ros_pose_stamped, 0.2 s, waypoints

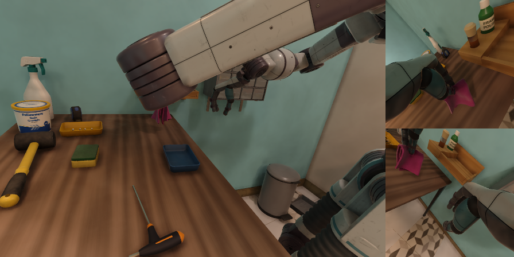R 508 -199 117, 1 1 -100, 98 -21 1, 41, tips 22 28 153, 30 89 155, 6 89 154. L 707 15 154, 5 -1 -100, -89 -45 -4, 0, tips 23 -43 154, 29 -65 155, 5 -61 154. Base. Camera 143 666 356, 47 -81 -35, -84 -54 11
right_pose: {position: {x: 0.5079, y: -0.1990, z: 0.1170}, orientation: {x: 0.777, y: 0.630, z: 0.007, w: 0.002}}
right_gripper: {position: 0.0408}
right_thumb: {thumb_x: 0.0215, thumb_y: 0.0275, thumb_z: 0.1533}
right_index: {index_x: 0.0299, index_y: 0.0888, index_z: 0.1547}
right_middle: {middle_x: 0.0056, middle_y: 0.0886, middle_z: 0.1543}
left_pose: {position: {x: 0.7067, y: 0.0147, z: 0.1543}, orientation: {x: -0.852, y: 0.523, z: -0.024, w: 0.011}}
left_gripper: {position: 0.0000}
left_thumb: {thumb_x: 0.0228, thumb_y: -0.0430, thumb_z: 0.1539}
left_index: {index_x: 0.0294, index_y: -0.0646, index_z: 0.1554}
left_middle: {middle_x: 0.0046, middle_y: -0.0613, middle_z: 0.1538}
base: {forward: 0.0000, left: 0.0000, turn_left: 0.000}

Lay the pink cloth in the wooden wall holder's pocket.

right_pose: {position: {x: 0.5076, y: -0.1989, z: 0.1165}, orientation: {x: 0.777, y: 0.630, z: 0.007, w: 0.002}}
right_gripper: {position: 0.0406}
right_thumb: {thumb_x: 0.0214, thumb_y: 0.0276, thumb_z: 0.1533}
right_middle: {middle_x: 0.0056, middle_y: 0.0891, middle_z: 0.1546}
left_pose: {position: {x: 0.6997, y: -0.0036, z: 0.1654}, orientation: {x: -0.805, y: 0.592, z: -0.044, w: 0.020}}
left_thumb: {thumb_x: 0.0257, thumb_y: -0.0804, thumb_z: 0.1378}
left_index: {index_x: 0.0286, index_y: -0.0391, index_z: 0.1436}
left_middle: {middle_x: 0.0065, middle_y: -0.0516, middle_z: 0.1486}
